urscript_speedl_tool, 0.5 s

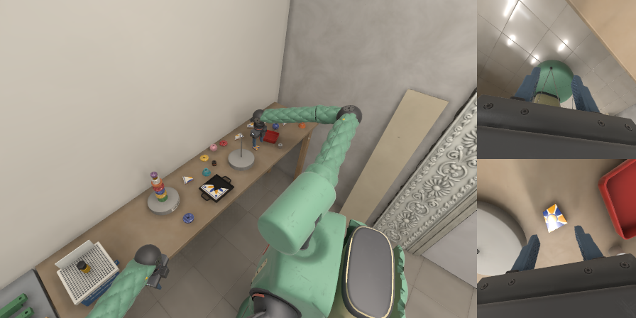R 123 1079 1217, 0 100 -1, 72 1 70, 59. L -316 1043 347, 0 100 0, 24 0 97, 52. Base. Camera 1139, 0 71 70, 100 1 0

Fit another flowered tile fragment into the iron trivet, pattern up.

speedl(in_tool([0.005, 0.007, 0.043, 0.00, 0.00, 0.03]), a=5) # right
rq_move(119) # right
speedl(in_tool([0.000, -0.001, 0.000, 0.00, 0.00, 0.00]), a=5) # left
rq_move(134) # left
set_base([0.000, 0.000, 0.000])
